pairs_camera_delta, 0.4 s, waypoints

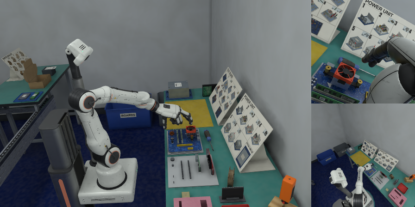R 135 127 1723, 34 76 56, 94 -25 -23, 136, tips 21 -16 175, 34 146 178, 9 148 178, -14 57 94, -30 55 85. Base. Camera 1048, -9 -88 -46

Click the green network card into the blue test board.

position x=+36 y=+9 z=-27 rotation rx=+0.4 ry=-3.1 rz=+4.3 grip=-30 thumb thumb_x=+0 thumb_y=+20 thumb_z=+2 index index_x=+0 index_y=-15 index_z=+0 middle middle_x=+0 middle_y=-21 middle_z=+0 ring ring_x=+0 ring_y=+0 ring_z=+0 little little_x=+0 little_y=+1 little_z=-1 | base forward=+0 left=+0 turn_left=+0.0
